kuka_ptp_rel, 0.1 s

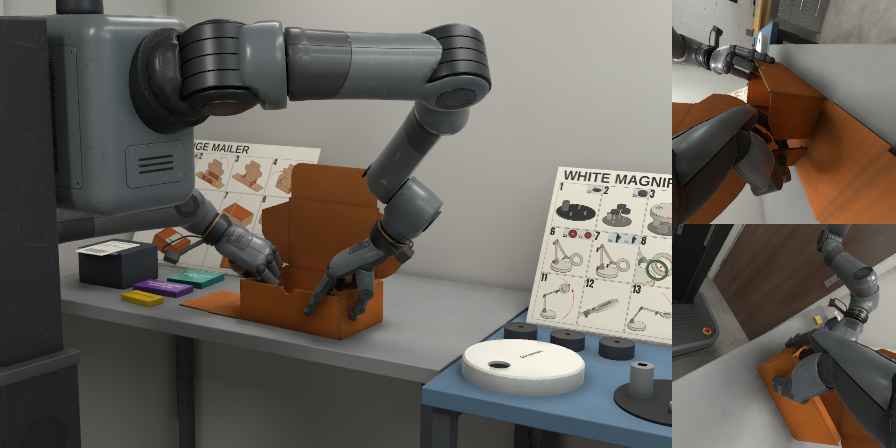R joints 77 63 -102 104 134 -35 -100, 481 -120 44, 21 13 -97, -44 90 3, 31, tips 23 43 121, 30 117 118, 6 62 125, -13 42 62. L joints 3 34 -32 114 41 -45 -65, 528 107 37, 63 1 -78, -3 100 -2, 0, tips 15 -39 107, 24 -53 108, 6 -45 63, -14 -43 56. Torso joints 750. Base. Camera -766 -1060 494, 77 60 -19, 62 -79 1

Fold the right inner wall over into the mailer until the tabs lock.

R: PTP_REL {A1 0.40, A2 -0.12, A3 -0.26, A4 0.05, A5 -0.35, A6 0.02, A7 0.55}
R: GRIP(15.5)
